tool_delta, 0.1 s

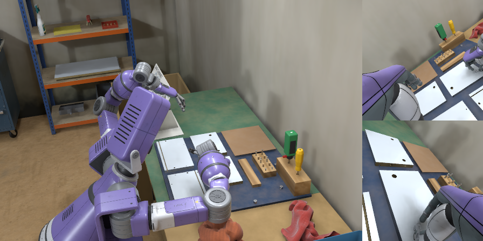R 93 1107 1447, -5 100 -3, 66 5 75, 10, tips 15 30 124, 15 64 126, 7 45 62, -10 43 56. L -103 865 1634, 0 100 0, -98 0 -20, 96, tips 15 12 123, 21 -106 124, 4 -106 125, -13 -107 122. Base. Camera 1999, -3 49 87, 100 6 0

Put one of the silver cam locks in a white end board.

R500498470500500500501t500500500i500501500m500499504r500499504 L500500500
